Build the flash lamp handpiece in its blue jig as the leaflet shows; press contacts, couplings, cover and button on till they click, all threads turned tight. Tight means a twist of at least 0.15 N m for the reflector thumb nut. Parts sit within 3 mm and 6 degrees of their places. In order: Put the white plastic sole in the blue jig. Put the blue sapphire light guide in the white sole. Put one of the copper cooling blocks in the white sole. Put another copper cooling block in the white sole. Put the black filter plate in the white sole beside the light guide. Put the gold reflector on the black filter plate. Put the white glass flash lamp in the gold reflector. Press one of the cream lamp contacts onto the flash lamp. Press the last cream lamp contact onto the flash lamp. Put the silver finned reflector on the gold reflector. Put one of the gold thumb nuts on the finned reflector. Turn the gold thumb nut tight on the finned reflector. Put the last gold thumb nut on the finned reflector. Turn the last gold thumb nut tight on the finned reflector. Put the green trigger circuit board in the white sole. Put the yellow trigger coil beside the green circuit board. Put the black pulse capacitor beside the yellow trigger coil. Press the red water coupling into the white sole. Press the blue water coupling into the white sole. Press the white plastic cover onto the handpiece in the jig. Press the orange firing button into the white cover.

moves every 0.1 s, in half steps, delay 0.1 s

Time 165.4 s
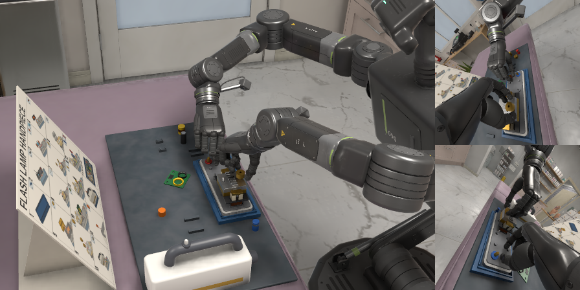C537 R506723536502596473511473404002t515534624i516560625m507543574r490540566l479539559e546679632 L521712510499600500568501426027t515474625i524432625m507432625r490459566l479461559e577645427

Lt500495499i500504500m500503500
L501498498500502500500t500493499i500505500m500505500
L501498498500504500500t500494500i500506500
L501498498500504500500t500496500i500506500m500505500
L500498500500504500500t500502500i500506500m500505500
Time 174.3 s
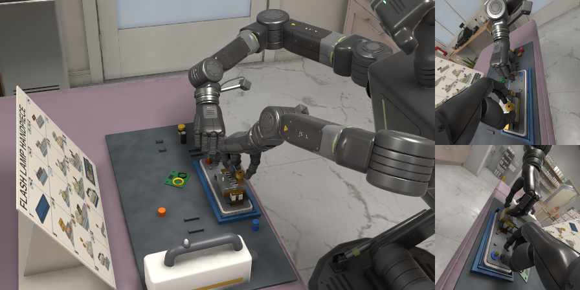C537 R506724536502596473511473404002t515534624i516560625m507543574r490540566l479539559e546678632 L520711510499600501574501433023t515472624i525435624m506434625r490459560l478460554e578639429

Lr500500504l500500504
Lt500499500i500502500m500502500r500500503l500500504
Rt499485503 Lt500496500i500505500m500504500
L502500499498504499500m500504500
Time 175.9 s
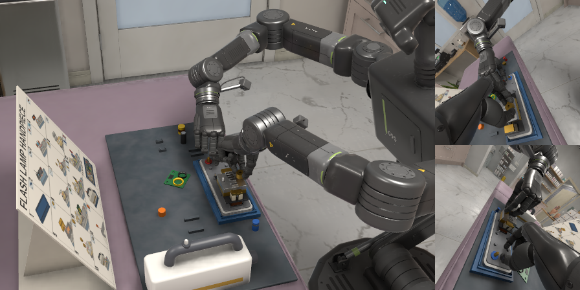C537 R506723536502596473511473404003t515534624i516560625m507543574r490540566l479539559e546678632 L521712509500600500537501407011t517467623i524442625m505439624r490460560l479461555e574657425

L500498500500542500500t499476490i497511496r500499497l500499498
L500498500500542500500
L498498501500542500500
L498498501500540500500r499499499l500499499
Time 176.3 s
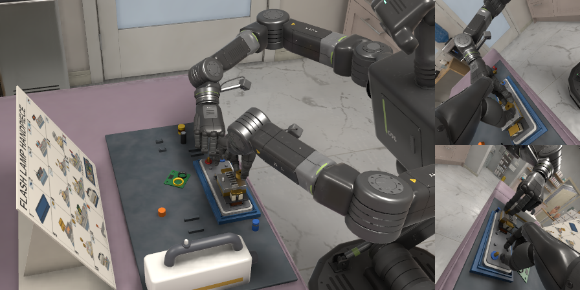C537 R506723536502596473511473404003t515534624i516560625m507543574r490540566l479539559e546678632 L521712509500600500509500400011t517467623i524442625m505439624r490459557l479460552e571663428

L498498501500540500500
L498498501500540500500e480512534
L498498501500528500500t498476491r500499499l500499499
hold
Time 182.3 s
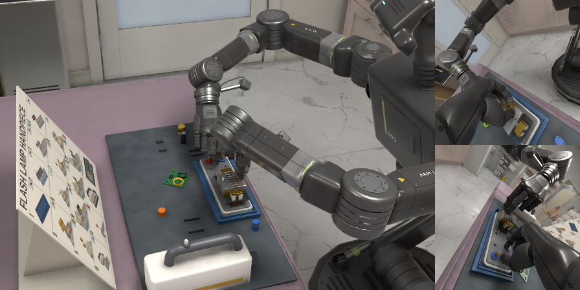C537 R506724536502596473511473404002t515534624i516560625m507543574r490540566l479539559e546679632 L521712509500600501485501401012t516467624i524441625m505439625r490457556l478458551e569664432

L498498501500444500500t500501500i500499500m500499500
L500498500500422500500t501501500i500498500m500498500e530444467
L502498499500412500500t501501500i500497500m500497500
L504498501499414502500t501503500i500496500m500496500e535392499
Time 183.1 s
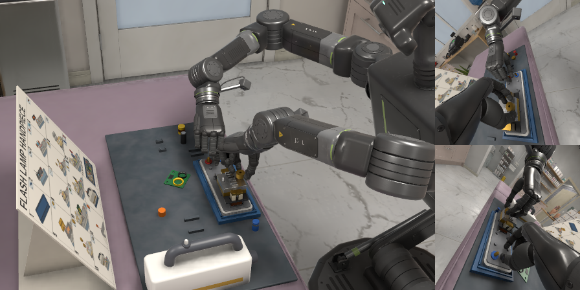C537 R506723536502596473511473404002t515534624i516560625m507543574r490540566l479539559e546679632 L520712510500600500572501431024t516473624i524435625m505434625r490457556l478458551e580632434

Rt499485502 L501498498500480500500r500502507l501502506
Lr500501504l500501503
Lr500499504l500500503
Rt499484503 Lr500500502l500500502
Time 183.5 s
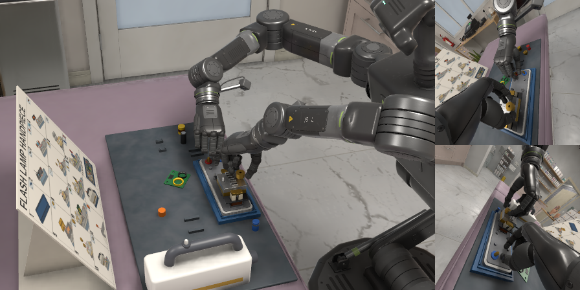C537 R506724536502596473511473404002t515534624i516560625m507543574r490540566l479539559e546679632 L520712509499600500581500441025t516473624i524434625m506433625r490459562l478460556e581629437

L502500501t499495500i500504500m500505500r500501503l501501503
L502500501500502500500
L502500501500504500500t500495500i500504500m500505500e496516486
L500498500500506500500t500496500i500504500m501500500e493524481
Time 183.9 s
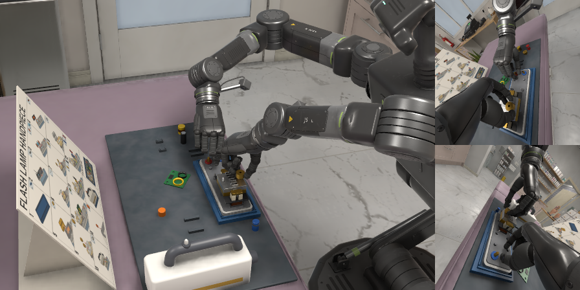C537 R506723536502596473511473404002t515534624i516560625m507543574r490540566l479539559e546679632 L520712510499600500580500440017t515469624i524438625m506437626r490460566l479461559e581630436

L500498500500506500500t500501500i500504500e494520484
L502498499500506500500i500504501
L502498499500512500500t500495499i499501500m500502499
L501500498500524500500t501484496i498505498m499507498r500500498l500500498
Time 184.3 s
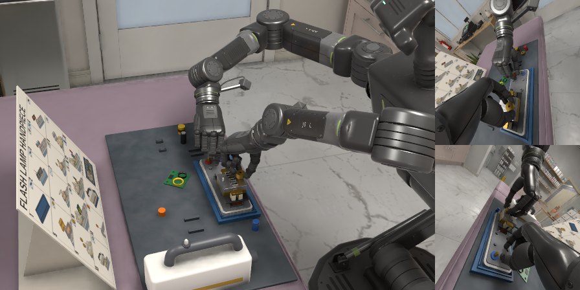C537 R506723536502596473511473404002t515534624i516560625m507543574r490540566l479539559e546679632 L521712510499600500577500436016t515469625i524440626m507436626r490460566l479461559e580633434

Rt499484502 L501500498500534500500t502482495i498507497m499509497r500500497
L501498498502540501500t502481493i499509496m499509496l501500497
L499498498502542501500t501479492i499510496m499510496r500500497l501499497
L498498499501542498500t500478492i498510496r500500497
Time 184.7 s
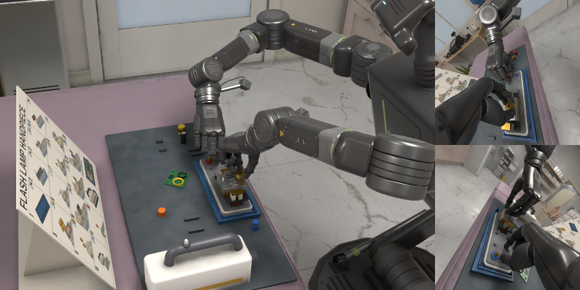C537 R506723536502596473511473404003t515534624i516560625m507543574r490540566l479539559e546679632 L521712510500600500558501419012t517466624i524441625m506438625r490460562l479461556e577644427

L500498500500542500500t500477491i498511496m500511495l500500498
L500498500500540500500t500475490i498512496m500512495r500500497l500500498
L498498499500540500500t500473489i498513495l500500498e485542502
L498498499500542500500r500499497l500499498
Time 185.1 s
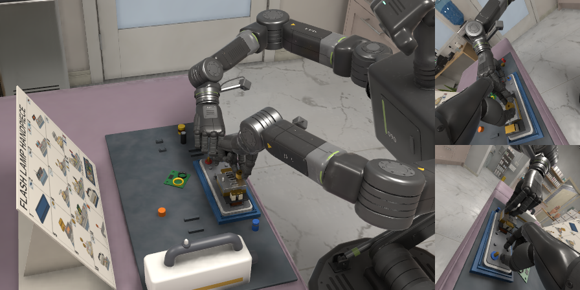C537 R506723536502596473511473404003t515534624i516560625m507543574r490540566l479539559e546679632 L521712509500600500536500407012t517466624i524441625m506439625r490460560l479460554e575653425

L500498500502542501500t499473489l500499498
L498498499502540501500
L498498501500542500500i498512495r500499499l500499499e481526524
L498498501499540502500
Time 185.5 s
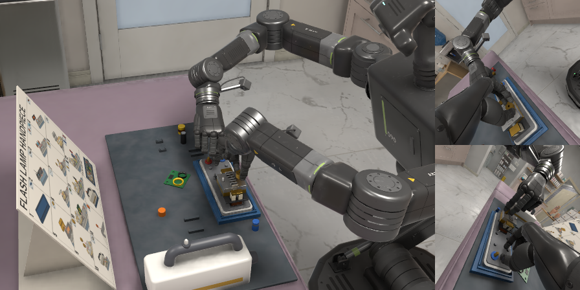C537 R506723536502596473511473404003t515534624i516560625m507543574r490540566l479539559e546679632 L521712509500600501505501400012t517466624i524441625m506439625r490459557l478459552e571662428

L499498502499534502500
L499498502500518500500t499473488r499499499l500499499
hold
hold
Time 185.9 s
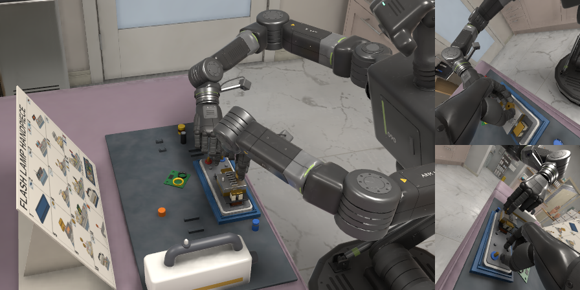C537 R506723536502596473511473404003t515534624i516560625m507543574r490540566l479539559e546679632 L520712509500600501490501401012t516466624i524441625m506439625r490458556l478458551e569664431

L500498500500500500500
Lt498473489r500499500
L500498500
hold
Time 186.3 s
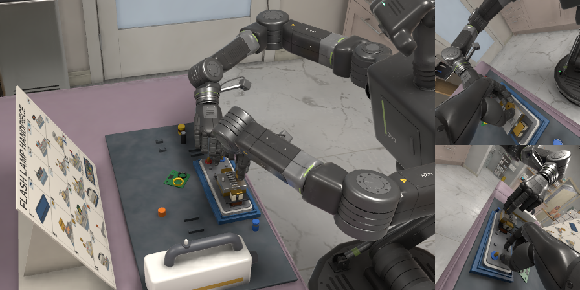C537 R506723536502596473511473404003t515534624i516560625m507543574r490540566l479539559e546679632 L521712509501600501489501401012t516466624i524441625m506438625r490457556l478458551e569664431

Lt498476490i498510496
L499498502499490502500t499489497i499504499m500505498
L498498501499478502500t501500500i500499500m500501500
L498498501500452500500t501501500m500499500
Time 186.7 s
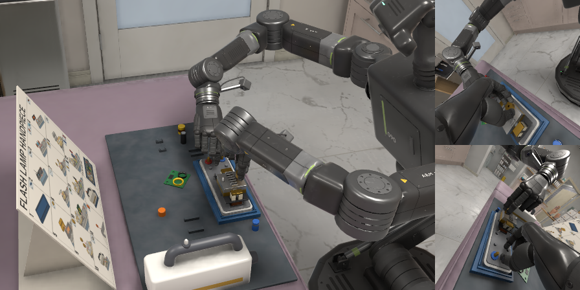C537 R506723536502596473511473404003t515534624i516560625m507543574r490540566l479539559e546679632 L521712509500600501496501400014t515468625i524441625m506438625r490457556l478458551e570663430

Rt500485502 L498498501498426499500t501501500i500498500m500498500e529446471
L502500501500414500500t500501500i500498500m500498500
L504498501499416502500t500502500i500496500m500496500e535392501
L504498501502422501500t500504499i500495500r500502503l500502503e533378530
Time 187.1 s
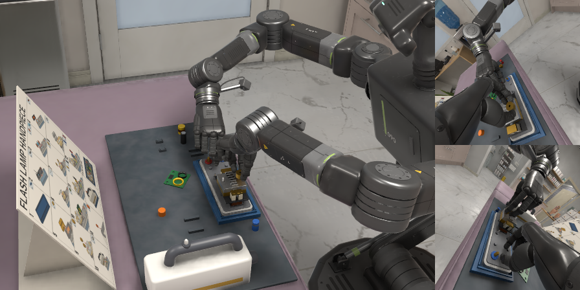C537 R506724536502596473511473404003t515534624i516560625m507543574r490540566l479539559e546679632 L520712509500600500540500409019t515470625i524438625m506436625r490457556l478458551e574655426

L502496501500426500500m500498500r500501503l501503505
L502498501500430500500t500502500r500502506l501502506
L502500501500446500500r500501504e517430559
Rt500486503 L500498500502468501500i499500500l500500503
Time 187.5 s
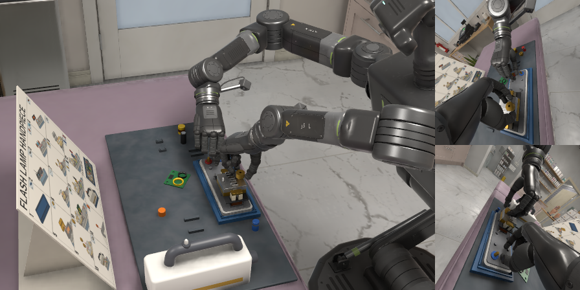C537 R506724536502596473511473404003t515534623i516560625m507543574r490540566l479539559e546679632 L520712510500600500579500439026t515474624i524433625m506433625r490459561l478461556e580631435

Lt500499500r500500502
Lr500500502l500500502
Lr500500502
Lt500498500i500502500m500503500r500501503
L502500501500502500500t500495500i500504500m500505500
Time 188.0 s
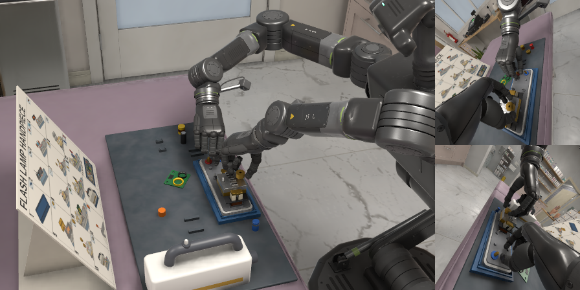C537 R506724536502596473511473404002t515534624i516560625m507543574r490540566l479539559e546679632 L520712510500600501584501446025t515473624i523434625m506433625r490459564l478460559e581627439

L502500499500504500500i500504500m500505500r500500501e495514488
L502498499500506500500t500495500i500505500m500505500e493522481
L501498498500506500500t500501500i500505500m500501500e491526479
L501498498500506500500i500505500e493524481
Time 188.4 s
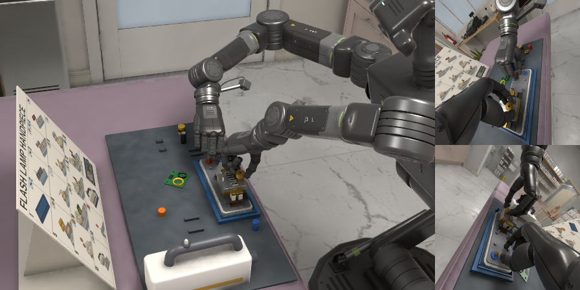C537 R506724536502596473511473404002t515534624i516560625m507543574r490540566l479539559e546679632 L520712510500600500582501443017t515470625i524439625m506437626r490460566l478460559e580630436

L502500499500506500500t500498500i500501500m500502499e493526481
Rt499485503 L502500499500518500500t500488497i499504498m500507497r500500499e490542470
L502500499500530500500t501481494i499507497m500510496r500500497l501500497
L501498498500538500500t501480493i499509496m500511495
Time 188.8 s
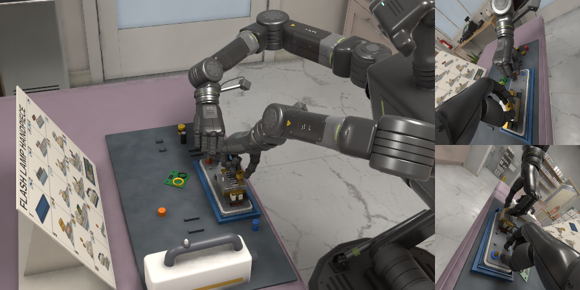C537 R506724536502596473511473404002t515534624i516560625m507543574r490540566l479539559e546679632 L520712510500600500575500434014t516468624i523441625m506438626r490460565l478460558e579638431

Rt500486503 L501498498500540500500t501480493m499511495r500500497
L500498500500542500500i498509497m499512495r500500497l501499498
L500498500500542500500t501480493l501499498
Rt499486503 L500498500500542500500t501479492r500500497l500500498
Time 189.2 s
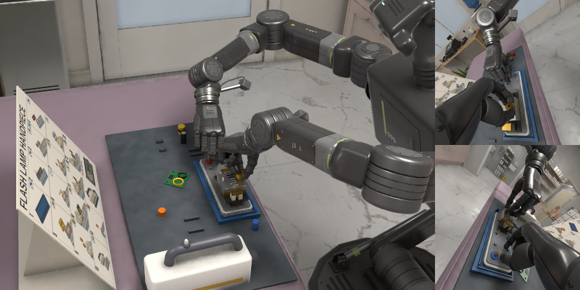C537 R506723536502596473511473404002t515534624i516560625m507543574r490540566l479539559e546679632 L520712510500600500553500415012t516468624i524441625m506439625r490460561l479460555e576649426

L501498498502540501500t501476491i498510497m500512495r500500497l500500498
L501498498502540501500i498511496l500500498
L500498500500542500500t501474490m500513494r500499498l500499498e486538506
Rt499485502 L500498500500542500500t501474489i498512495r500499498l500499498
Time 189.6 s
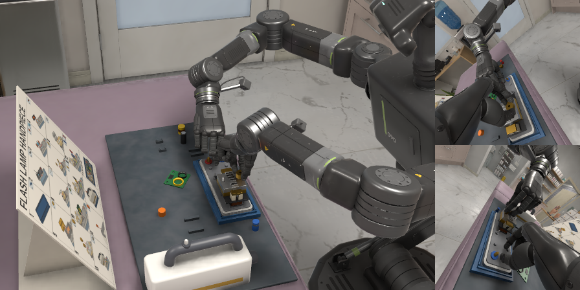C537 R506723536502596473511473404002t515535625i516560625m507543574r490540566l479539559e546679632 L520712509500600501531501405012t517467624i524441625m506439625r490460558l479460553e574657425

L500498500500542500500t501473489m499514493
L500498500500542500500r500499499l500499499
L500498500500538500500
Rt499485502 L500498500500526500500
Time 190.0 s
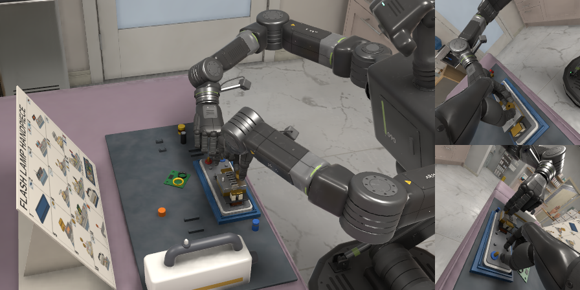C537 R506723536502596473511473404002t515534624i516560625m507543574r490540566l479539559e546679632 L520712509500600501500501400012t517467624i524442625m506439625r490459557l478458551e570664429

Lt500473489r499499499
hold
hold
L500498500500494500500t500484495i498506498m500508497e502490499
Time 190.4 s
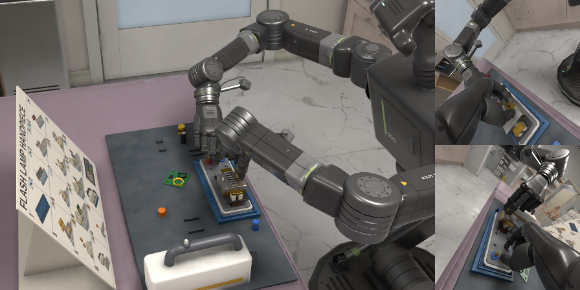C537 R506723536502596473511473404003t515534624i516560625m507543574r490540566l479539559e546679632 L520712509500600501494501400012t516467624i524442625m506440625r490458556l478458551e569665430

L500498500500482500500t500499500i500501500m500501500
L500498500500462500500t500501500i500499500m500499500r501500500
L500498500499434502500t500501500i500498500m500498500
L502498501499418502500t500501499m500498499e531426479
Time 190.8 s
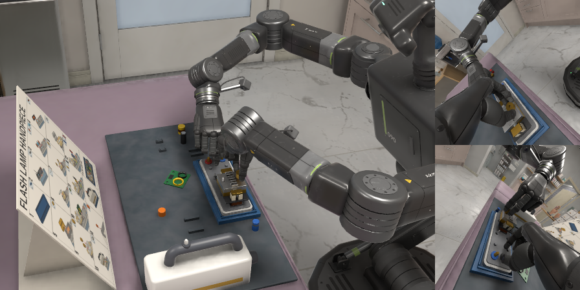C537 R506723536502596473511473404002t515534624i516560625m507543574r490540566l479539559e546679632 L520712510500600500512500401016t516470625i524440625m506438625r490458556l478458551e571662428

Rt499484502 L502498501500416500500t501501500i500498500m500497500e534396499
L502498501500420500500t500503500i500495500m500496500r500501503l500501501
Rt499484503 L502498501502426501500t500503500r499501504l501502505e528384547
L504498499502430501500t499502500r499502508l500501503e523400560
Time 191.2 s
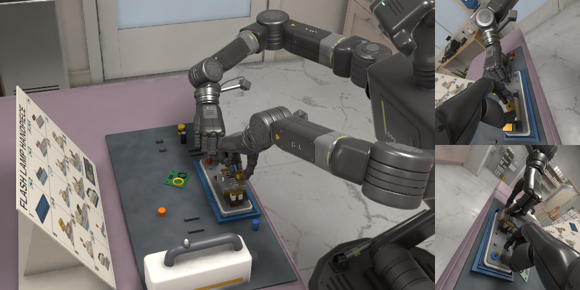C537 R506724536502596473511473404003t515534624i516560625m507543574r490540566l479539559e546679632 L520712510500600500564500423022t516472625i524436625m506435625r491459557l478458552e577644428

Rt499485503 L502498499500438500500t499500500l501502505e512440547
L500498500500460500500l500501504
L500500500r500500502
Lr500500502
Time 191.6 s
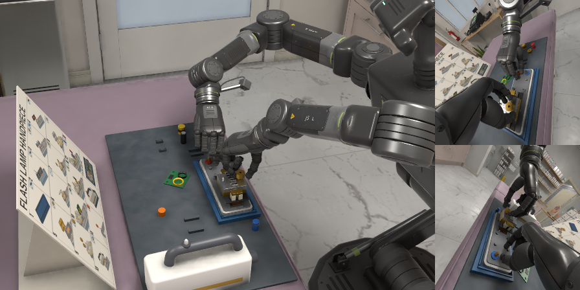C537 R506723536502596473511473404002t515534624i516560625m507543574r490540566l479539559e546679632 L520712510499600500586500450025t515473625i524434625m506434625r490460565l478461558e580630436

Ll501500501
Ll501500501
hold
Lt500495500i500503500m500503500
Lt500494500i500505500m500505500
Rt499484502 L501498498500504500500t500494500e495516488
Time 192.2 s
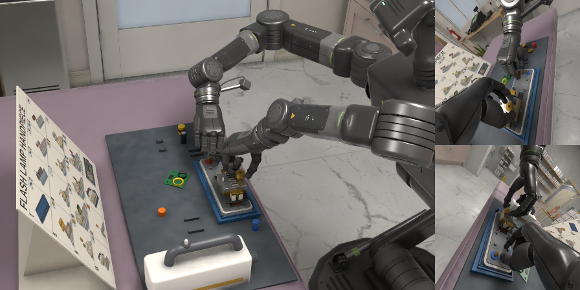C537 R506723536502596473511473404002t515534624i516560625m507543574r490540566l479539559e546679632 L520712510500600500586500450019t515470625i524436625m506436625r490460566l479461559e580630436

L502498499500506500500t500499500i500505500m500505500e493526479
L501500498500506500500i500505500m501500500e493526481
Rt499484503 L500500500500504500500t500500499i499505500
L500500500500508500500t500491498i499503499m500504498
